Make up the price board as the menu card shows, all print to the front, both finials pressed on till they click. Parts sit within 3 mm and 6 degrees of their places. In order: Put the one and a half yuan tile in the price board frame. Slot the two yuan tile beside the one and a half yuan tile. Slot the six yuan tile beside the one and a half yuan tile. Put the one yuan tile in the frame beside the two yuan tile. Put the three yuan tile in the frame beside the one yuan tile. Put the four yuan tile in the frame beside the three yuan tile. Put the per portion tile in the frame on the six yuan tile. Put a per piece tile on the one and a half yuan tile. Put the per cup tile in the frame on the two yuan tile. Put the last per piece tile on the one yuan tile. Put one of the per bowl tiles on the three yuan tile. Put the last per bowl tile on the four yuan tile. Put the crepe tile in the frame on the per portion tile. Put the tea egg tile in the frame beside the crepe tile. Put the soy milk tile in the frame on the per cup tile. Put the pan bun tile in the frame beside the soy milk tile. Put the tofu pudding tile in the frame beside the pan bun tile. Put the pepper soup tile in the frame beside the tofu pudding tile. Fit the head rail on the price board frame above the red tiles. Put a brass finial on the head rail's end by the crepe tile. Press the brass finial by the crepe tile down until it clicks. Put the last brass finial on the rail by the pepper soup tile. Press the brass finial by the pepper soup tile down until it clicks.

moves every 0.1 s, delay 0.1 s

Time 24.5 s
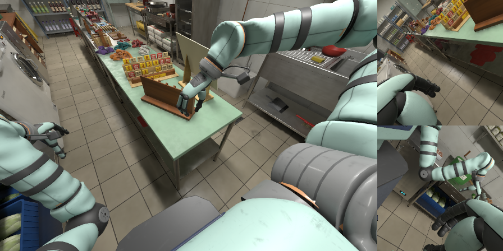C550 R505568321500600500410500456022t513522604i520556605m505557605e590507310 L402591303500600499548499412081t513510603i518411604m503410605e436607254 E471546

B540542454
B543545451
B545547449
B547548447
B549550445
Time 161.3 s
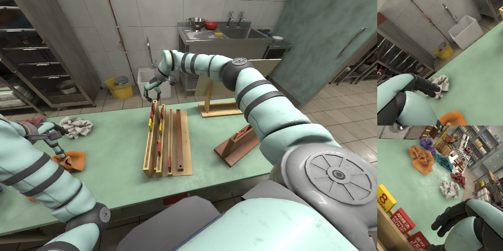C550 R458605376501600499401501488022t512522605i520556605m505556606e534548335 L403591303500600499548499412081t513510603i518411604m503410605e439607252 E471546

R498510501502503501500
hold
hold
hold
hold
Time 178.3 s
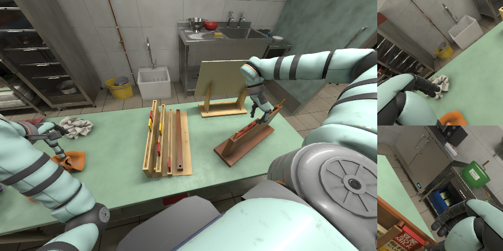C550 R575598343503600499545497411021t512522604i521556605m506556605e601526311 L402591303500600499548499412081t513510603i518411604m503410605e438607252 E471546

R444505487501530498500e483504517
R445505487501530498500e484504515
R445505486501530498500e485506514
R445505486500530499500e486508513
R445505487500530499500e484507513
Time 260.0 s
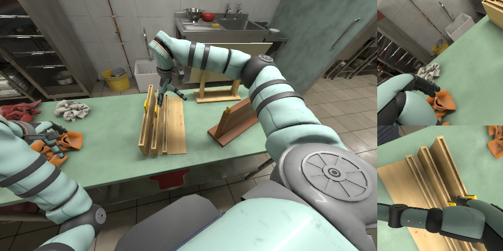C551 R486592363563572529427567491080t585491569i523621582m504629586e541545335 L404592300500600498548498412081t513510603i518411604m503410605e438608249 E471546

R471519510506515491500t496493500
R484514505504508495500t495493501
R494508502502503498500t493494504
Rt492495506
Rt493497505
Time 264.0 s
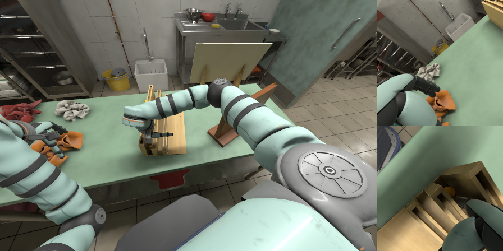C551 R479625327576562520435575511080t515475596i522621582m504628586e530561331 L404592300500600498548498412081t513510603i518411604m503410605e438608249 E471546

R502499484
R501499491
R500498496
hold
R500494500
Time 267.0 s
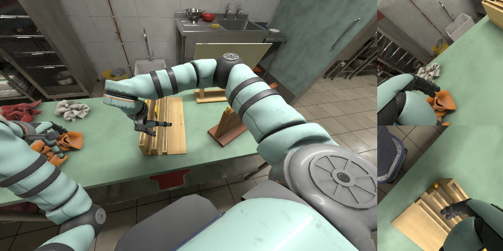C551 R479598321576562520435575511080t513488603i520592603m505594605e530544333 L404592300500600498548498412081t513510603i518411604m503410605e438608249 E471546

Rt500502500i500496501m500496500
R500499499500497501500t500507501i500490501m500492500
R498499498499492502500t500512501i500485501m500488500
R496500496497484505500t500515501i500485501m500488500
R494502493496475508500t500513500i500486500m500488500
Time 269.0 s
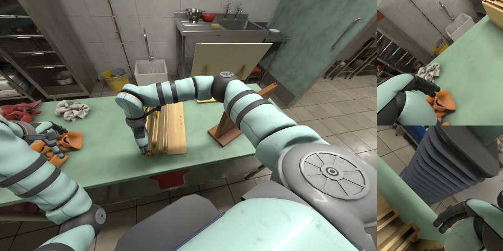C551 R463614315490595530515531406035t513515604i520563605m506563605e532557333 L404592300500600498548498412081t513510603i518411604m503410605e438608249 E471546

hold
hold
R500503499
R500510499
R501517499
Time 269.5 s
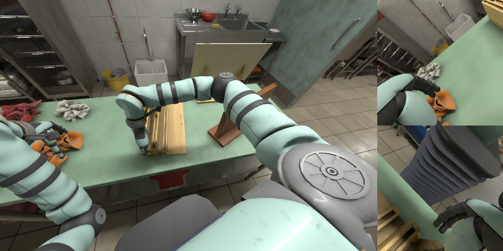C551 R463615315490595530515531406035t513515604i520563605m506563605e532557333 L404592300500600498548498412081t513510603i518411604m503410605e438608249 E471546

R501523499500501500500
R501525499
R500524499500500500500
R501521499
R501518499
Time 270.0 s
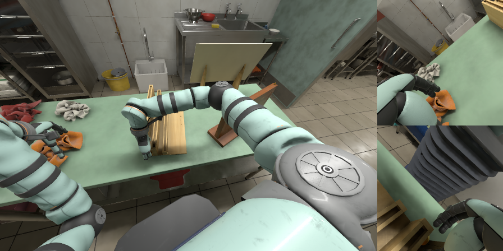C551 R463628315491595529515530406035t513515604i520563605m506563605e531564331 L404592300500600498548498412081t513510603i518411604m503410605e438608249 E471546

R501514499
R500510499
R500506499
hold
R501499499
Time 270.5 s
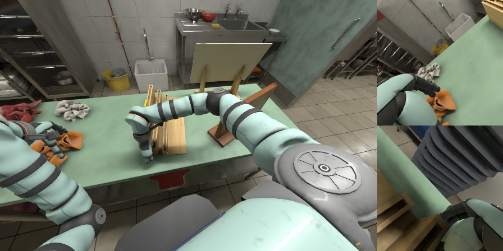C551 R463636315490595529515531406035t513515604i520563605m506563605e530569330 L404592300500600498548498412081t513510603i518411604m503410605e438608249 E471546

hold
Rt500501500i500499500m500499500
R501500499t500505500i500495500m500495500
R501501499
Ri500495500m500495500
R500499500t500503500i500495500m500495500
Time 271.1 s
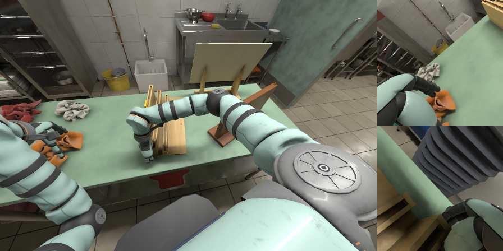C551 R463637315490595529515531406026t513519604i520558605m506558605e530569330 L404592300500600498548498412081t513510603i518411604m503410605e438608249 E471546

Rt500503500i500495500m500495500
Rt500503500i500495500m500495500
Rt500503500i500495500m500495500
Rt500504500i500495500m500497500
R501499499t500499500m500500499
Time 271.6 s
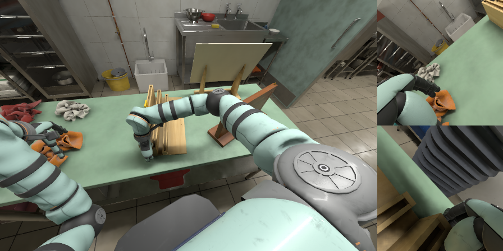C551 R463637315490595529515531406018t513522605i520551606m506553606e530569330 L404592300500600498548498412081t513510603i518411604m503410605e438608249 E471546

Rt500505499i499498499m500497498
Rt500510497i499496498m500495498
Rt501515496i499495498m499493498
hold
R500498499i499494498m499492497
R500496499t501511497
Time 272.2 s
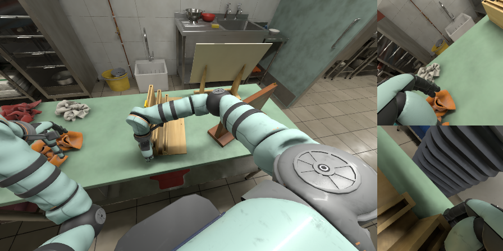C551 R463637315490595529515531406014t513525604i520551605m505552606e530569330 L404592300500600498548498412081t513510603i518411604m503410605e438608249 E471546

R500493499
R500490499
R501485499
R501481499
R500476499500499500500
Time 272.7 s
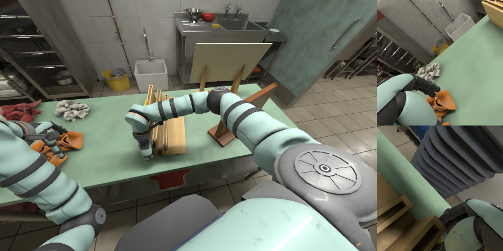C551 R463632315490595530515531406014t513525604i520551605m505552605e531566331 L404592300500600498548498412081t513510603i518411604m503410605e438608249 E471546

R500472499e501489503
R501471499
R501471499
R500475499
R500481499
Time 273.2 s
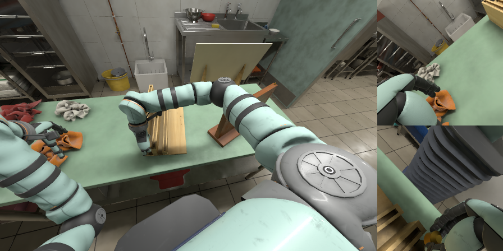C551 R463617315490595530516531406014t513525604i520551605m505552605e532558332 L404592300500600498548498412081t513510603i518411604m503410605e438608249 E471546

R502479500
R504472501500499500500
R516465507500494500500
R532460515500488500500
R544463522500484500500
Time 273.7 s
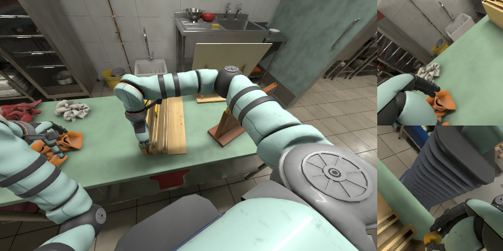C551 R468603317488595529521531407014t513525604i520551605m505552605e539547335 L404592300500600498548498412081t513510603i518411604m503410605e438608249 E471546

R550470525500482499500
R553476527500481499500
R554480528500480499500t499511497i499493498
R555482528500479499500
R556485528500479498500
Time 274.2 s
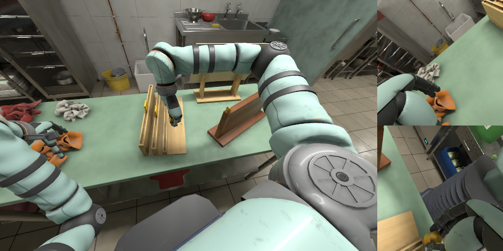C551 R495589332477595523552532421014t513525604i520550605m505552605e565532333 L404592300500600498548498412081t513510603i518411604m503410605e438608249 E471546

R556487528500479498500
R556487528501479499500
R556488529501479499500
R556490529501479499500
R556491529501479499500
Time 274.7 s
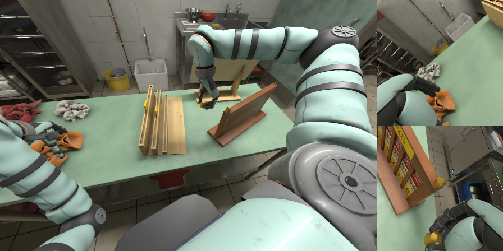C551 R523583346471595514577532444013t512524604i520550605m505552605e582524325 L404592300500600498548498412081t513510603i518411604m503410605e437608249 E471546

R556492529501479498500
R556492529501479498500t502511497
R556493529501479499500
R556494529501479499500
R557494529501479498500
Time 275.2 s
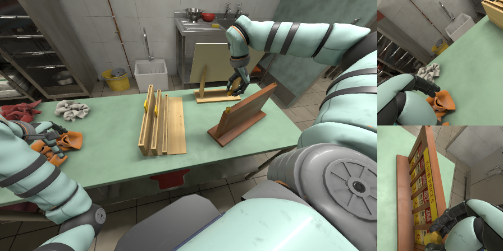C551 R553579362467595502592532478014t512524604i520550605m505552605e597522314 L404592300500600498548498412081t513510603i518411604m503410605e437608249 E471546

R557495529501479498500
R557496529501478499500
R556497529501478499500
R556497529501479499500
R556498529502479499500
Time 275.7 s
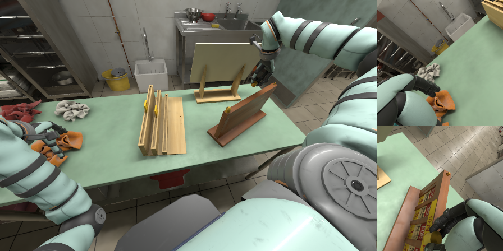C551 R586577380470594487592533520014t512524604i520550605m505552605e602524309 L404592300500600498548498412081t513510603i518411604m503410605e437608249 E471546

R556500528502479499500
R554502527502480498500
R549504525502481498500
R537506518502486498500
R523507510501492498500
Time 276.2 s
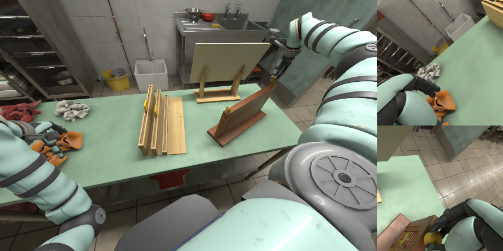C551 R615579395476594478579532552014t513524604i520550605m505552605e594530318 L404592300500600498548498412081t513510603i518411604m503410605e437608249 E471546

R511504504501496499500
R504500500501498499500
hold
R500498497501500499500
hold
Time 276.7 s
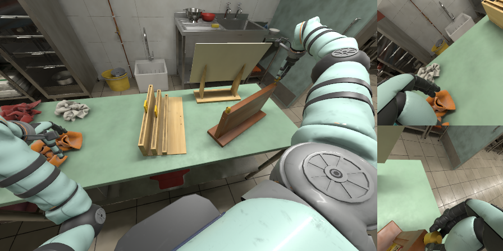C551 R619582397478595477576531557014t513524604i520550605m505552605e592533321 L404592300500600498548498412081t513510603i518411604m503410605e437608249 E471546

hold
hold
R499498498
R499498498501500497500
R498500496503500488500
R497501494505500484500
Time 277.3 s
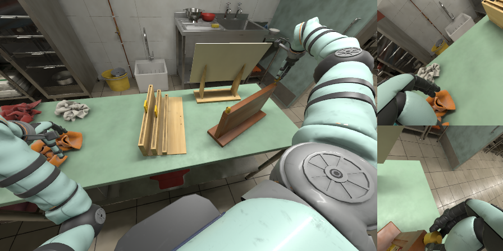C551 R619582397482596479577527557014t513524604i520550605m505551605e595531318 L404592300500600498548498412081t513510603i518411604m503410605e437608248 E471546

R497502495504500490500
R498502498
R499504499e496500503
R499505499
R500503498
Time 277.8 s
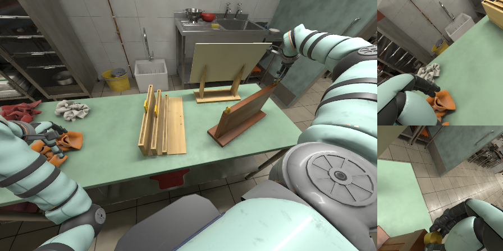C551 R619584397495598483580514558014t513524604i520550605m505551605e598529315 L404592300500600498548498412081t513510603i518411604m503410605e437608249 E471546

R500503498
hold
hold
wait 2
Rt501508498i499496498m500496498
R499497498t500502500i500499500m500499500
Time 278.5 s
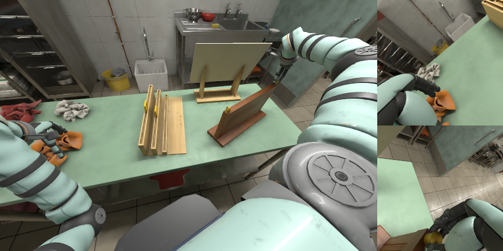C551 R619586397495598483580514558013t513524604i520549605m505551605e598529316 L404592300500600498548498412081t513510603i518411604m503410605e437608249 E471546

R499496498t500499500i500501500m500501500
R500494498501500500500t500499500i500501500m500501500
R500488497503500499500t500498500i500502500m500502500
R500484496506500498500t500498500i500503500m500503500
R500485495511501497500t500496500i500504500m500504500
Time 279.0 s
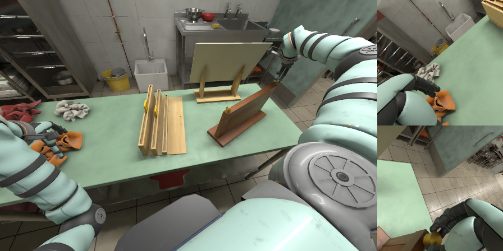C551 R619583396496599486580512559018t512522604i521552605m505554606e600527312 L404592300500600498548498412081t513510603i518411604m503410605e437608249 E471546

R500489494513501496500t500498500i500506500m500504500
R499493496509500497500m500503500
Rt500501500
R499498499i499502500m501501500
hold
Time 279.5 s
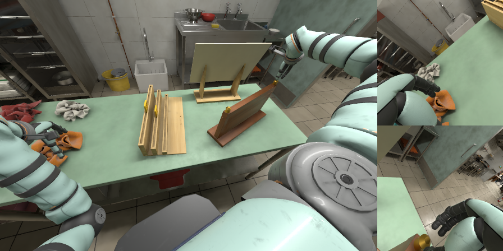C551 R619580396500600501581499559026t512519604i521558605m505558605e605526307 L404592300500600498548498412081t513510603i518411604m503410605e437608249 E471546

hold
hold
R500497497
R499497497
hold
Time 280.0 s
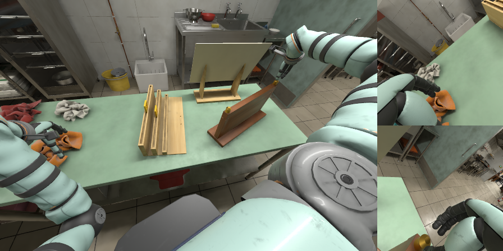C551 R619580396500600500581500559026t512520604i520559605m506559606e605526307 L404592300500600498548498412081t513510603i518411604m503410605e437608249 E471546

hold
hold
R500499498t500504500i500496500m500494500
R500500499
R500500499t500504500i500496500m500494499
R499500499t500504500i500495500m500494499
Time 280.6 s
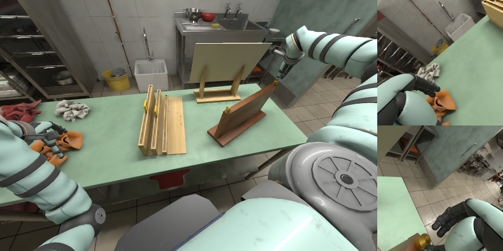C551 R619580396500600500581500559018t512523604i520556605m506553606e605526307 L404592300500600498548498412081t513510603i518411604m503410605e437608249 E471546

R499500498m500495500
R500500498t500504500i500495500m500496500
R500500498t500504500i500495500m500495500
R499500499t500504500i500495500m500495500
R499501499t500504500i500495500m500495500
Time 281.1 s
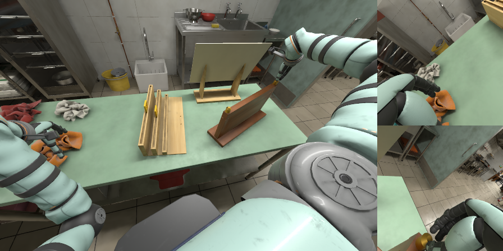C551 R619582396500600500581500559006t513529604i520549605m506546605e605526307 L404592300500600498548498412081t513510603i518411604m503410605e437608249 E471546

R499502498t500504500i500495500
R499504498t500504500i500495500
R499506498t500504500
R499508499499500501500t500505500i500499499
R499510500t500505498i499496498m500498499
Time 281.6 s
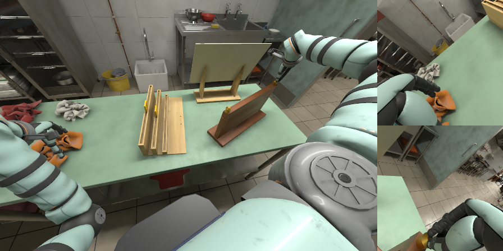C551 R620583396500600501581499559000t513533605i520544606m506542605e605527308 L404592301500600498548498412081t513510603i518411604m503410605e437608249 E471546

R498511500499500500500t500508497i498494498m499496499
R498513500i499494498m499495499
hold
R499512500
R499507500
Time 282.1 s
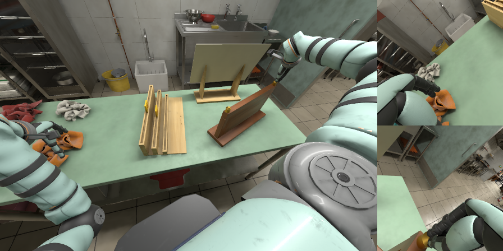C551 R620583397500600501581499559000t513534604i521543606m505540605e605527309 L404592301500600498548498412081t513510603i518411604m503410605e437609250 E471546

R499501500
R499493500
R499487499
R499488498t501507498i499498499
Rt501508497m500498498
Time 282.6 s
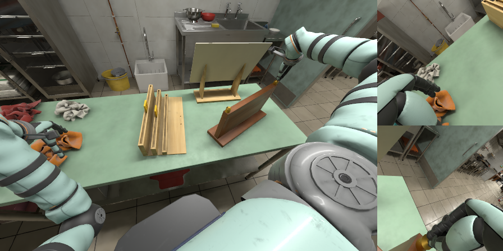C551 R619580396500600500581500559000t512535604i520539605m505540605e605526306 L404592300500600498548498412081t513510603i518411604m503410605e437608248 E471546

Rt501509497i499498499m500497498
Rt502510497i499498499
Rt502512496i499497499m500496498
hold
Rt502510496
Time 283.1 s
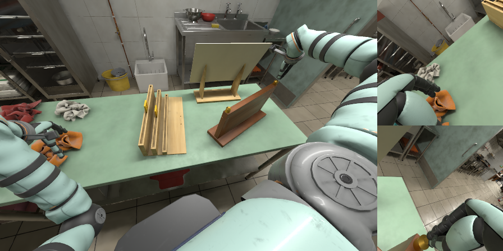C551 R619579396500600500581500559000t512535604i520539604m505540605e605526307 L404592300500600498548498412081t513510603i518411604m503410605e437608249 E471546

R499498499t501503499i499500500m500499500
Rt500501499i500501500m499500500
hold
Rt500503499
Rt501504499
R499495498t501501499i501504501m500502500
R499488497t501489501i503516503m501514502
R493482488t500476501i502526502m501526501
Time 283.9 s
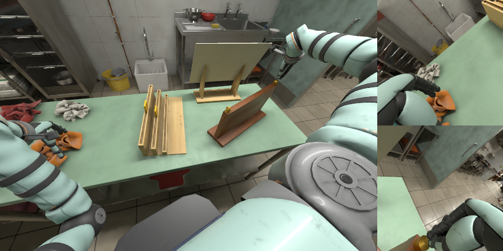C551 R619578396500600500581500559000t512534604i520541605m505543605e605526307 L404592300500600498548498412081t513510603i518411604m503410605e437608249 E471546

R483479474t500473500i500527501m500525500
R475477463i499519498m500518498
R472474456t500491499i498511498m500508499
R472474456
R473476460m500501500
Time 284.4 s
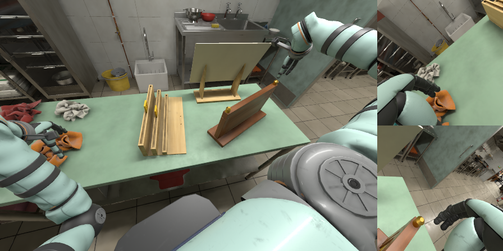C551 R610568382500600501581499559050t513507604i521570606m505571605e613524295 L404592300500600498548498412081t513510603i518411604m503410605e437608249 E471546

R477480468
R485487478
R492492487
R496496494
R499498497
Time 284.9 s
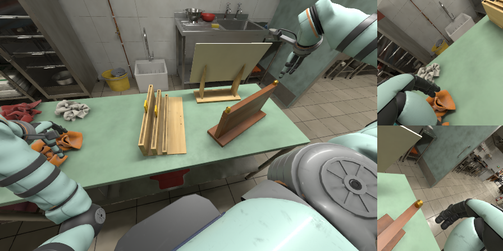C551 R600560367500600500581500559053t512506604i520572606m505572605e616524287 L404592301500600498548498412081t513510603i518411604m503410605e437608249 E471546

hold
hold
hold
hold
R499498498
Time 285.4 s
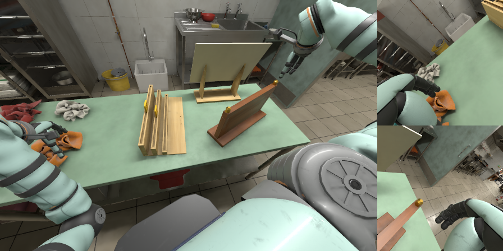C551 R600560367500600500581500559053t512506604i520572606m505572605e616524287 L404592301500600498548498412081t513510603i518411604m503410605e437608249 E471546

hold
hold
hold
hold
hold
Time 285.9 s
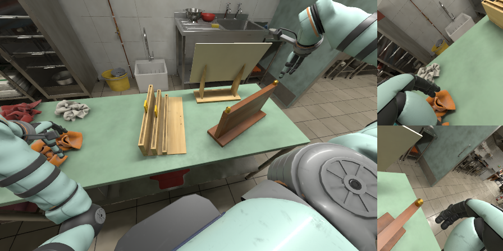C551 R600560367500600500581500559053t512506604i520572606m505572605e616524287 L404592301500600498548498412081t513510603i518411604m503410605e437608249 E471546

done
